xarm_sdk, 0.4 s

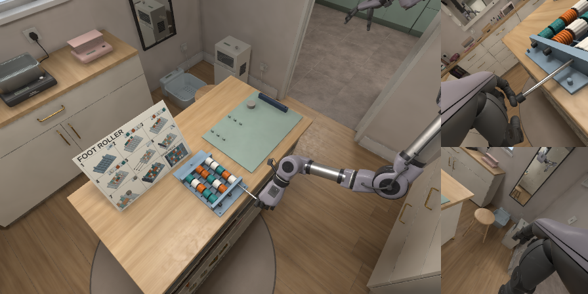R 487 -386 1201, 0 0 -100, 100 0 0, 96, tips 15 -12 123, 26 105 124, 5 106 125, -16 106 122, -40 102 103. L 346 598 868, 0 0 -100, -4 -100 0, 7, tips 15 -31 108, 22 -62 109, 5 -43 74, -11 -40 66, -27 -38 59. Base. Camera 228 1024 1837, 38 -44 -81, -76 -65 0
right.set_servo_cartesian([487.0, -386.4, 1201.3, 180.0, 0.0, 90.0])
right.set_gripper_position(850)
right.move_thumb(15.0, -12.1, 123.1)
right.move_index(25.9, 105.4, 124.4)
right.move_middle(5.0, 106.3, 125.3)
right.move_ring(-16.1, 106.2, 121.7)
right.move_little(-39.7, 102.0, 103.2)
left.set_servo_cartesian([346.4, 598.0, 868.1, -179.9, -0.2, -2.2])
left.set_gripper_position(62)
left.move_thumb(15.0, -30.6, 107.8)
left.move_index(22.2, -61.7, 109.3)
left.move_middle(5.0, -43.4, 74.2)
left.move_ring(-11.3, -40.1, 65.8)
left.move_little(-27.1, -37.8, 59.5)
base.move(0.0, 0.0, 0.0)

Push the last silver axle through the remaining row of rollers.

right.move_thumb(15.0, -12.0, 123.1)
left.set_servo_cartesian([357.0, 597.5, 868.9, -179.9, -0.2, -2.2])
left.set_gripper_position(59)
left.move_thumb(15.0, -29.8, 107.7)
left.move_index(21.8, -61.1, 109.3)
left.move_middle(5.0, -43.5, 74.3)
left.move_ring(-11.4, -40.2, 65.4)
base.move(0.0, -0.2, 0.0)
